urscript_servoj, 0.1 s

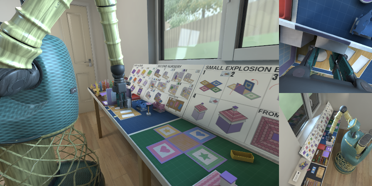R joints 143 -7 46 129 -55 -27 65, 437 125 28, 3 3 -100, 48 -88 -1, 36. Torso joints 441. Camera 567 -686 304, -2 97 -24, 100 1 -5
servoj([2.4948, -0.1271, 0.8107, 2.2582, -0.9581, -0.4707, 1.1279])
rq_move(174)
set_torso([0.441])

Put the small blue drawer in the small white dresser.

rq_move(183)
